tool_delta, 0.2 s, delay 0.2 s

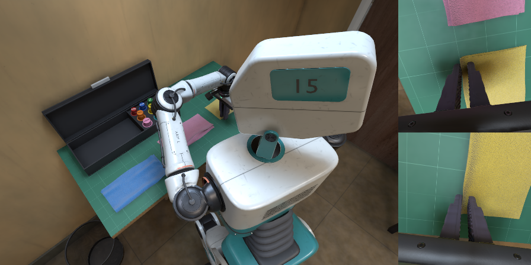R 258 851 897, -9 100 -3, -66 -4 75, 11. L 105 851 763, 4 100 9, -66 -4 75, 12. Base. Camera 1646, -1 79 61, 100 2 0

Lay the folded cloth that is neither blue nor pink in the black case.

R501504501500500500491 L499504501500500500491 B500500500
